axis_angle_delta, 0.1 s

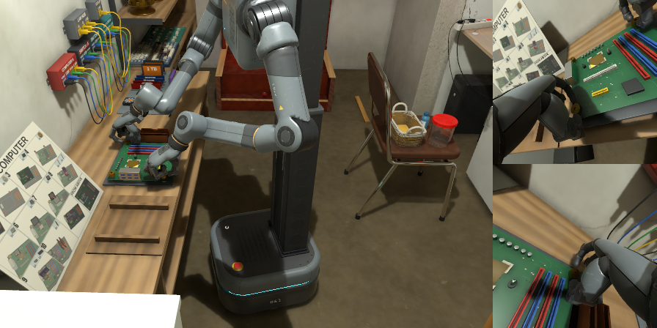R 506 -83 29, 0 -1 -100, 92 -40 0, 14, tips 16 24 108, 26 66 109, 6 44 67, -13 40 59. L 392 154 30, 0 1 -100, -100 -3 0, 14, tips 19 -25 108, 26 -67 109, 6 -44 67, -13 -40 59. Base. Camera 365 1248 872, -18 -78 -60, -97 23 0

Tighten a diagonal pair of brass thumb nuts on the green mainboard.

right position: 0.1 0.2 0.0; rotation: 0.02 0.01 1.00 27.5; gripper: 1.4; thumb: 0.1 0.0 0.0; index: 0.0 0.1 0.0; middle: 0.0 0.0 0.5; ring: 0.0 0.0 0.5
left position: -0.1 -0.1 0.0; rotation: 0.02 0.00 1.00 27.5; gripper: 1.4; thumb: -0.1 -0.1 0.0; index: 0.0 -0.1 0.0; middle: 0.0 0.0 0.5; ring: 0.0 0.0 0.5
base: 0.0 0.0 0.0
